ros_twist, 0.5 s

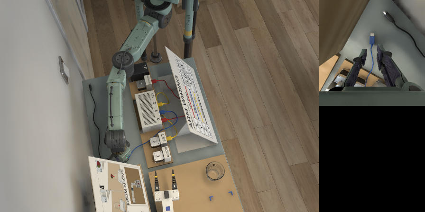R 933 7 69, 3 -2 -100, -45 -89 0, 27. Base. Camera 1286 298 1504, -40 -12 -91, -24 97 -2

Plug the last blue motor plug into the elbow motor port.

twist: {linear: {x: 0.018, y: -0.008, z: -0.053}, angular: {x: -0.02, y: -0.02, z: -0.06}}
gripper: {position: 0.027}
cmd_vel: {linear: {x: 0.000, y: 0.000}, angular: {z: 0.000}}
